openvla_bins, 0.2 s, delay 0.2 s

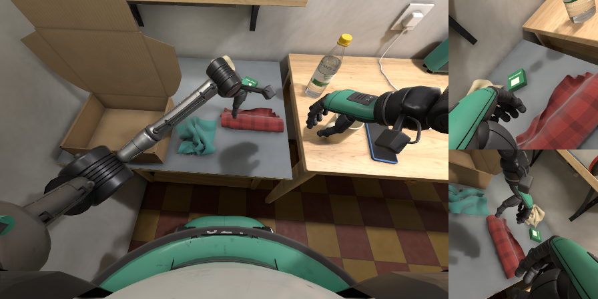R 236 -55 433, -6 39 92, -59 -76 28, 14, tips 15 32 124, 21 61 126, 4 61 126, -13 61 122, -27 64 110. L 50 -150 585, 0 45 89, -34 84 -43, 70, tips 15 -4 124, 21 -89 125, 4 -89 125, -13 -90 122, -27 -91 109. Base. Head 0 55. Camera 543, 0 -46 -89

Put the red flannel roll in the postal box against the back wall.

139 107 121 125 133 132 38 128 128 128 128 128 128 128 128 128 128 128 128 128 128 128 135 130 128 128 124 121 186 128 128 128 128 128 128 128 128 128 128 128 128 128 128 128 128 128 128 128 128
